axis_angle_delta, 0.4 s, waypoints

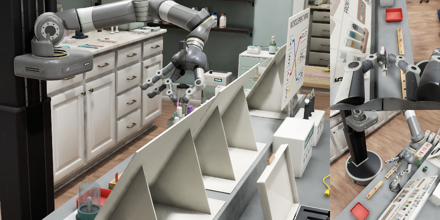R 726 -174 1095, 6 -64 -77, -100 -2 -7, 17, tips 0 -21 176, 30 123 158, 0 19 178, -30 124 157. Camera 1469 -1715 1536, -44 85 -27, 88 47 2

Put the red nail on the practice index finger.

position: 0.0 0.0 1.1; gripper: 1.7; thumb: 0.0 0.0 -0.1; index: 0.0 0.2 -0.2; middle: 0.0 0.0 0.0; ring: 0.0 0.1 -0.1
